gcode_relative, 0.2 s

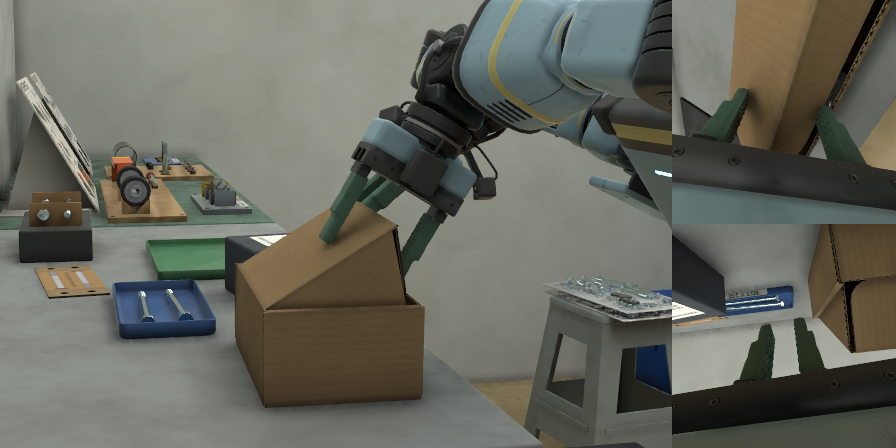R 520 -175 141, 77 3 -64, -10 99 -7, 22. L 570 34 129, 51 0 -86, -86 -1 -51, 72. Base. Camera 843 1056 320, -23 -96 -15, -97 23 1

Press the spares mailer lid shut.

T1 G91 G1 X6.5 Y-14.7 Z0.8 A-5.4 B0.0 C7.0 S22.3
T2 G91 G1 X-8.1 Y-0.2 Z-5.0 A-0.3 B6.3 C0.0 S78.1
